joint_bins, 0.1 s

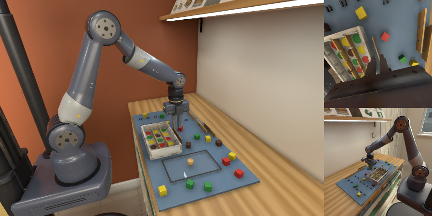R joints -12 35 89 0 56 -79, 498 96 75, 1 0 -100, 100 2 1, 13. Torso joints 498. Base. Camera 250 -600 509, 23 88 -42, 96 -27 -5

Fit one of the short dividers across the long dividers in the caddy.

128 132 130 128 122 128 30 128 128 128 128
